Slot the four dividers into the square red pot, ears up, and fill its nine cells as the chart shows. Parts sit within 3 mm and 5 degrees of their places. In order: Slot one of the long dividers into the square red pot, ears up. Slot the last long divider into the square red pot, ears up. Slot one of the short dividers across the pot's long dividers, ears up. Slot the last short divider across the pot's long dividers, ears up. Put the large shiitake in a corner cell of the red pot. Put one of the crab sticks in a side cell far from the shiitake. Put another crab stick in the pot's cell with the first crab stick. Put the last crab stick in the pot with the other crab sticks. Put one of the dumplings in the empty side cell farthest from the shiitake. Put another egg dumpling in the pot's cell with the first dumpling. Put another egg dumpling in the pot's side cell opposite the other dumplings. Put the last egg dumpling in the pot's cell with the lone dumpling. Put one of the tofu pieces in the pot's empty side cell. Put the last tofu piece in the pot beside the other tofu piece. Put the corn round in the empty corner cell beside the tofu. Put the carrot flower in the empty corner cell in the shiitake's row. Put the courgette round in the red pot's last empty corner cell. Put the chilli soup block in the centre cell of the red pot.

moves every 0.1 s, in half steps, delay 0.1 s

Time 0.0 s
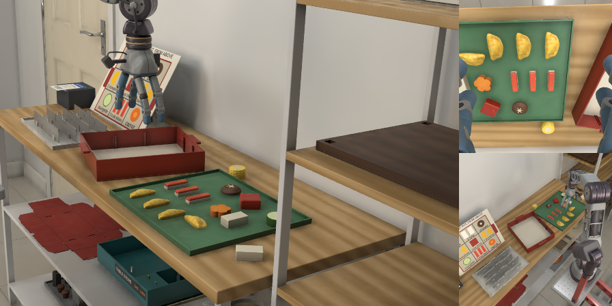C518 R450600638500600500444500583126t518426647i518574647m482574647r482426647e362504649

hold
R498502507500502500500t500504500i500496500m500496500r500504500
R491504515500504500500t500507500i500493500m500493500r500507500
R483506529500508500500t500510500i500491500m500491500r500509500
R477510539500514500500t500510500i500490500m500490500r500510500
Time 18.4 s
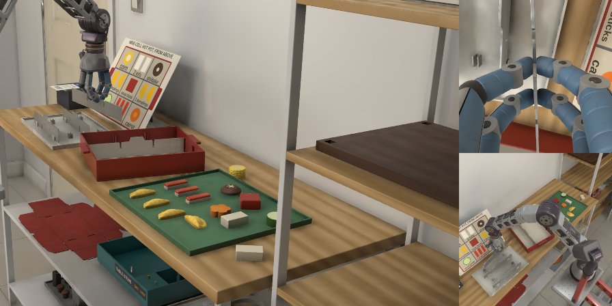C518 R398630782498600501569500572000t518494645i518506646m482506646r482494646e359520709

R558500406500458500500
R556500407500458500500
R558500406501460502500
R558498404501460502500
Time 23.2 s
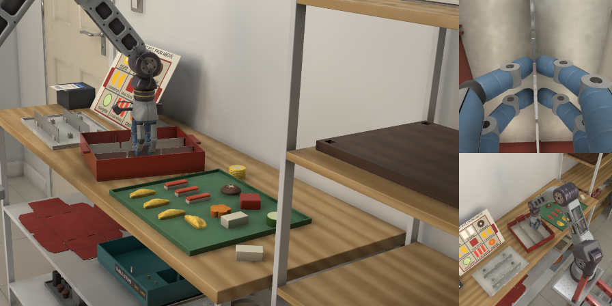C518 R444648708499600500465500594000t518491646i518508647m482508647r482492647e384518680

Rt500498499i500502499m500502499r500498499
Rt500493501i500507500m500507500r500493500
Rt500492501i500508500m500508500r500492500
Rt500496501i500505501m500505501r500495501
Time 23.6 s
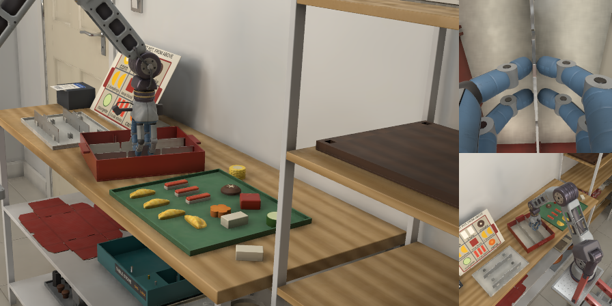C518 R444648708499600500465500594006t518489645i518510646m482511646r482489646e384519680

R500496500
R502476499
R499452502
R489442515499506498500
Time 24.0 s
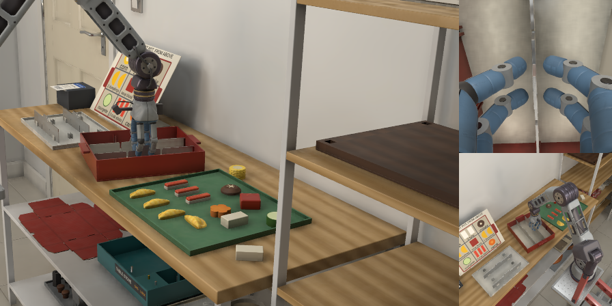C518 R444645708499600500465500594015t518484646i518515647m482516647r482484647e382517679

R474450534500516500500
R456470555500526500500
R442488573500534500500
R434500581500538500500
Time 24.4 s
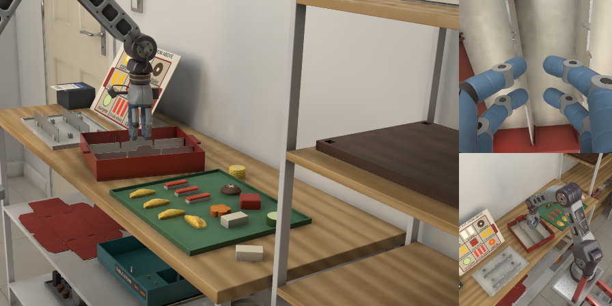C518 R438637716499600500478500597015t518485646i518515647m482516647r482484647e374513681

R435502583500540500500
R434502581500540500500
R434502581500538500500
R434502581500538500500
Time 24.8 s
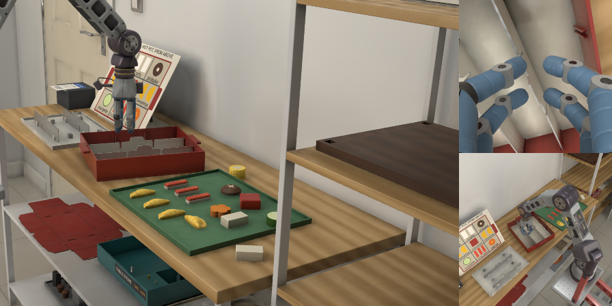C518 R426637731500600499502501600015t518485646i518515647m482516647r482484647e370513687

R437502583502538501500
R435502583502540501500
R435502583500540500500
R435502583500540500500
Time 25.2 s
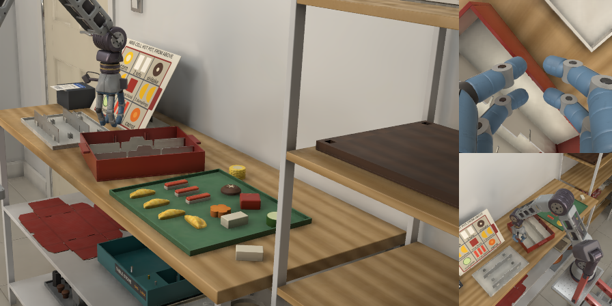C518 R411637749499600500532500595015t518485646i518515647m482516647r482484647e363514696

R434502581500538500500
R434502581502538499500
R434504581500538500500
R436502581502540501500
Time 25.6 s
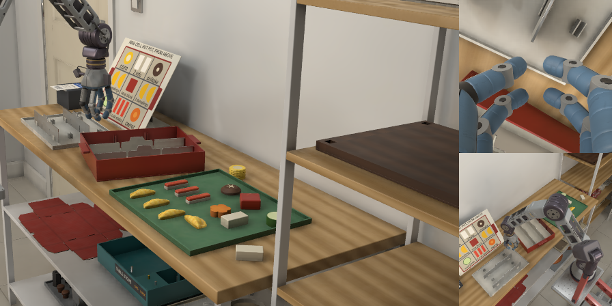C518 R398638766500600500556500583015t518485646i518515647m482516647r482484647e358517705

R435500583502540501500
R434502581500540500500
R438502578500536500500
R449502565500530500500
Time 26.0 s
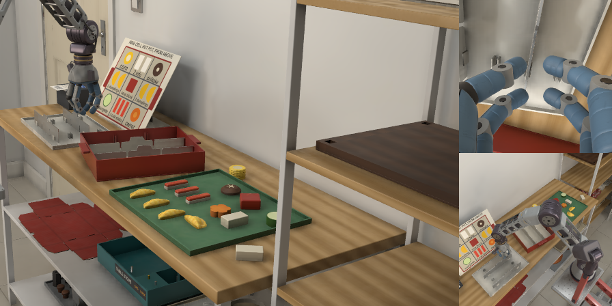C518 R385638783500600499577500564015t518485646i518515647m482516647r482484647e353521714

R463500547502522499500
R477502531502516499500
R486500518502510501500
R492500508501504502500
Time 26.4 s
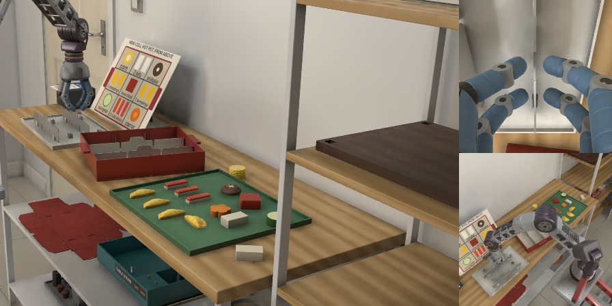C518 R378638792500600500585500552015t518485646i518515647m482516647r482484647e351523718

R497500503
hold
hold
hold
R500518500
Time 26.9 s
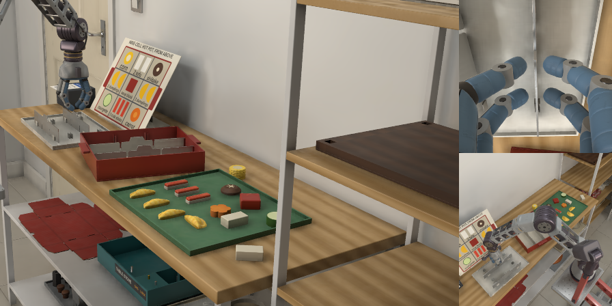C518 R377638792500600500586500552015t518485646i518515647m482516647r482484647e351523718

R501538498
R501548498
R500542500
R500526500
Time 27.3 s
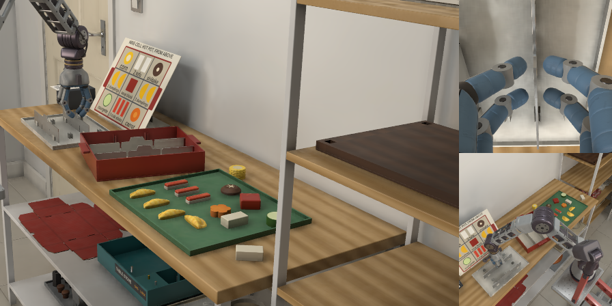C518 R377646792499600500586500552015t518485646i518515647m482516647r482484647e352526721

R500512500
hold
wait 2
Rt500503500i500496500m500496500r500504500
Rt500504500i500495500m500495500r500505500
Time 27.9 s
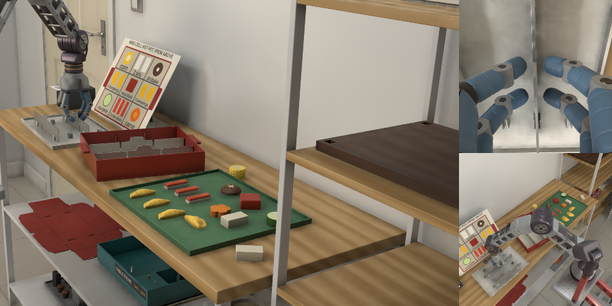C518 R377648792500600500586500552015t518485646i518515647m482516647r482484647e352527722

Rt500504500i500495500m500495500r500505500
Rt500504500i500494500m500495500r500506500
Rt500504500i500495500m500495500r500506500
Rt500504501i500494500m500494500r500506500
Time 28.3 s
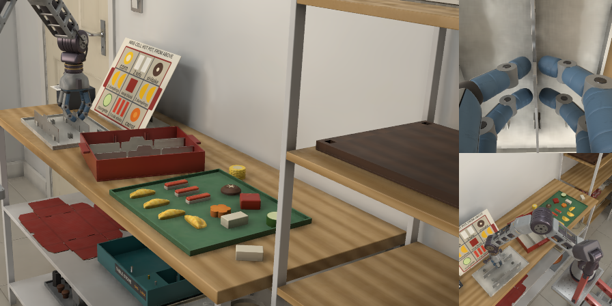C518 R377648792500600500586500552003t518490646i518509647m482510647r482491647e352527722

Rt500504500i500499499r500501499
Rt500505497i500490495m500490495r500510495
R500500500t500517490i500473484m500474484r500527484
Rt500527482i500461471m500462471r500540471
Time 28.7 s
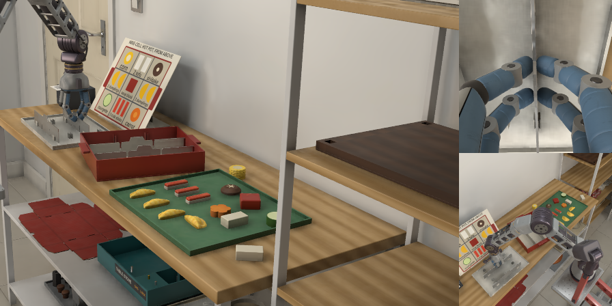C518 R377648792500600500586500552000t518492647i518508647m482507647r482492647e352527722

Rt500529480i500459468m500460468r500542467
Rt500528481i500460469r500541468
Rm500460469
hold
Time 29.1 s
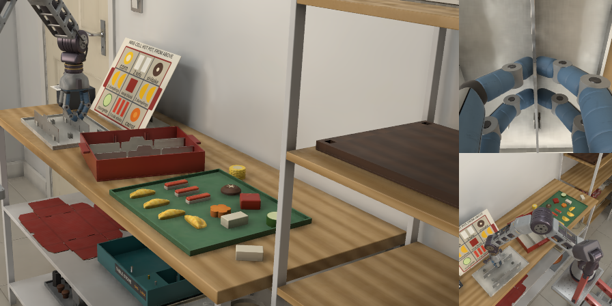C518 R377648792500600500586500552000t518494645i518506646m482506646r482494646e352527722

R500488500
R500468500
R500440500
R501416498
R513418478
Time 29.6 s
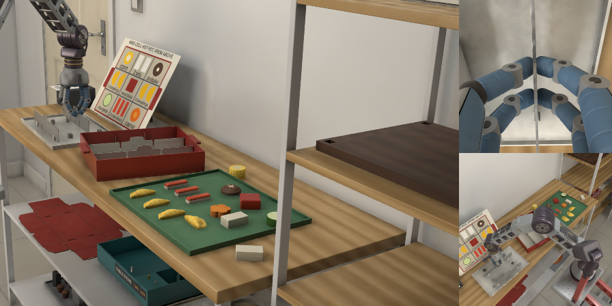C518 R377640792500600500586500552000t518494645i518506646m482506646r482494646e351523717

R535442445500504500500
R555472418500506500500
R564490403501508502500
R567498400501506502500
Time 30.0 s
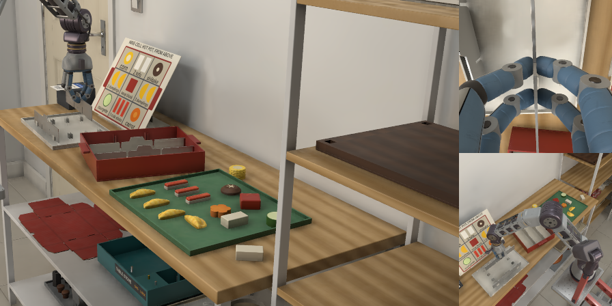C518 R385630780500600501587500549000t518494645i518506646m482506646r482494646e353515706

R567500400500506500500
R567500400500506500500
R565500400500508500500
R567500400500508500500
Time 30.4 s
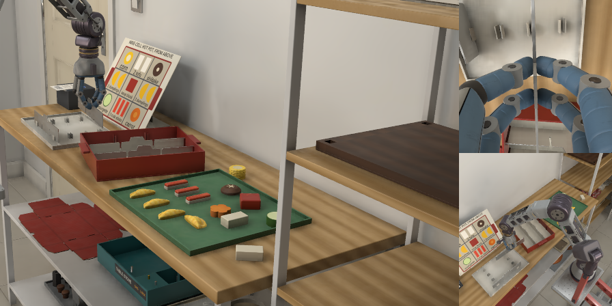C518 R399630760499600502589500545000t518494645i518506646m482506646r482494646e357511694

R565498400500506500500
R565500400501506502500
R565500400500506500500
R567500400500508500500
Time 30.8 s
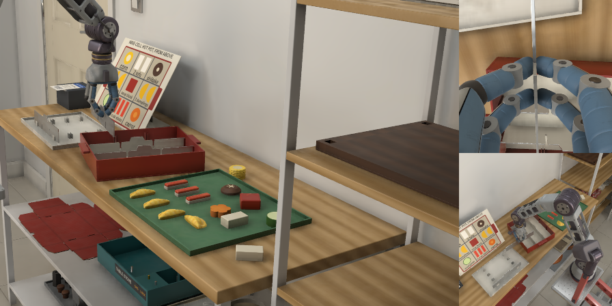C518 R412630740498600503591501541000t518494645i518506646m482506646r482494646e361508685

R567500400500508500500
R561498410500506500500
R550500423500504500500
R535500445500504500500
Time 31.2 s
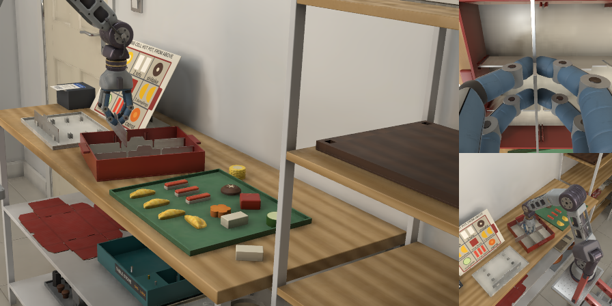C518 R425630721498600504593501537000t518494645i518506646m482506646r482494646e365508677

R522500465
R512498484
R505498495
hold
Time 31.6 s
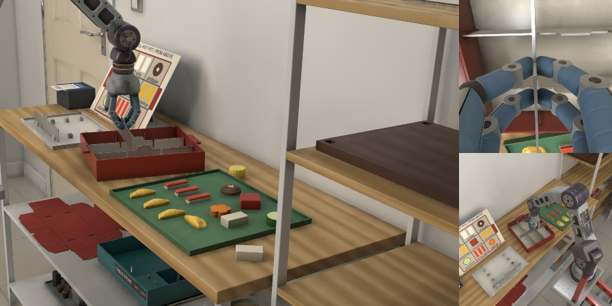C518 R429630714498600504594501535000t518494645i518506646m482506646r482494646e367508675

hold
R499508498501500498500
R498516494503500497500
R500520494
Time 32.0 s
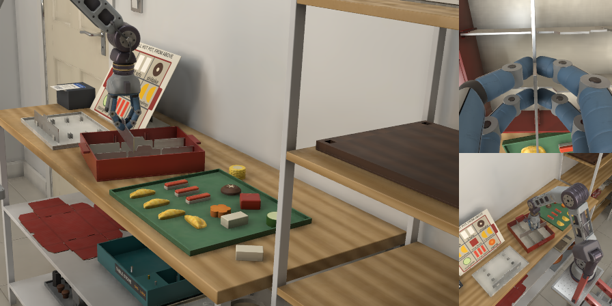C518 R429632714499600505594499535000t518494645i518506646m482506646r482494646e367508675

R501518496
R501520498
R499520498499500498500
R500522500498500499500
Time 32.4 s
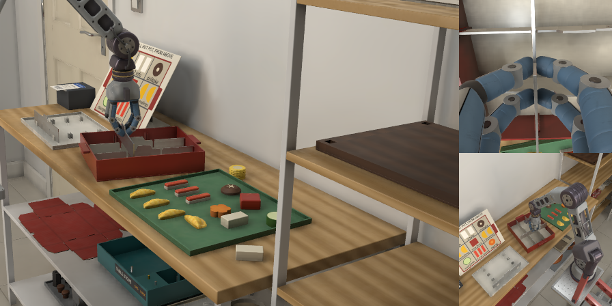C518 R429636713499600505594499535000t518494645i518506646m482506646r482494646e369509676

R499518502497500497500
R499512502498500499500
hold
hold
